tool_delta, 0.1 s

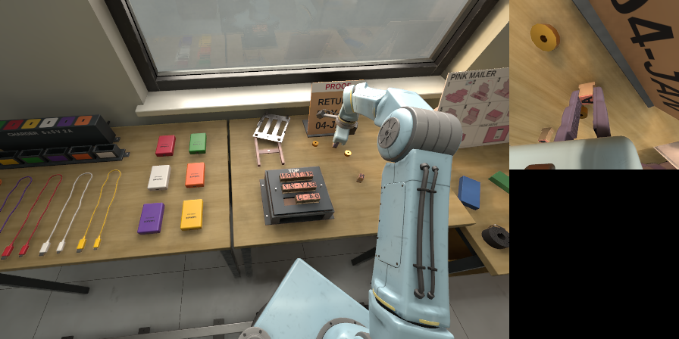R 323 603 559, 1 100 1, 37 -1 93, 18. Base. Camera 628, 0 82 57, 100 0 0

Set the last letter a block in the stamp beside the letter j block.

R500500494500500500495 B500500500
